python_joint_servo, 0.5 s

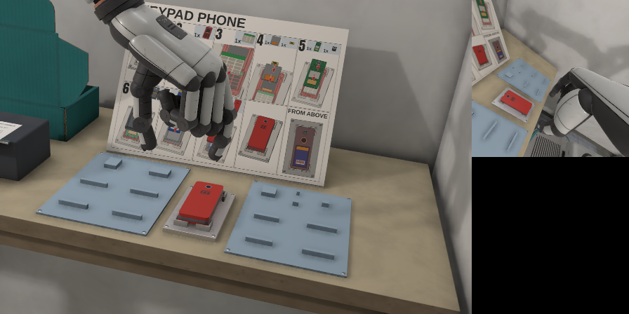R joints -8 -2 102 -71 105 70, 514 -81 156, 2 -2 -100, -2 -100 2, 49, tips 22 18 177, 22 115 178, 9 62 105, -14 57 94, -31 56 84. Torso joints 321. Base. Camera -205 -249 486, 90 11 -42, 17 -98 10
arm.servo_j([-0.135, -0.043, 1.786, -1.243, 1.837, 1.230])
arm.gripper.move(0.049)
arm.move_thumb(0.022, 0.018, 0.177)
arm.move_index(0.022, 0.115, 0.178)
arm.move_middle(0.009, 0.062, 0.105)
arm.move_ring(-0.014, 0.057, 0.094)
arm.move_little(-0.031, 0.056, 0.084)
torso.move(0.321)
base.move(0.000, 0.000, 0.000)

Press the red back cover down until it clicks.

finish()
